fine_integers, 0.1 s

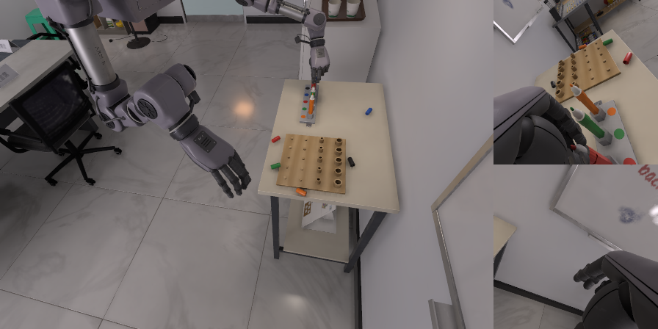R 380 -280 357, 0 0 -100, 100 0 0, 96, tips 15 -12 123, 26 105 124, 5 106 125, -16 106 122, -40 102 103. L 343 479 136, 0 2 -100, -54 84 1, 5, tips 16 -36 124, 21 -57 125, 5 -54 125, -12 -43 55, -28 -40 51. Base. Camera 658 -564 849, -38 51 -77, 87 49 -10
37980,-27994,35679,22214,22178,-52,9600,1501,-1206,12306,2592,10543,12444,500,10633,12532,-1610,10619,12174,-3973,10203,10318,34274,47912,13613,-8856,30102,230,455,1556,-3612,12399,2134,-5721,12483,500,-5413,12464,-1176,-4259,5541,-2762,-3956,5084,0,0,0

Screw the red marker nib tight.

37977,-28030,35702,22216,22188,-48,9600,1499,-1201,12307,2591,10539,12445,500,10631,12533,-1610,10615,12175,-3972,10200,10320,34370,47910,13613,-627,31434,94,0,1660,-4869,12001,2038,-4974,12213,500,-4824,12204,-1155,-4183,5590,-2741,-3966,5074,0,-15,1
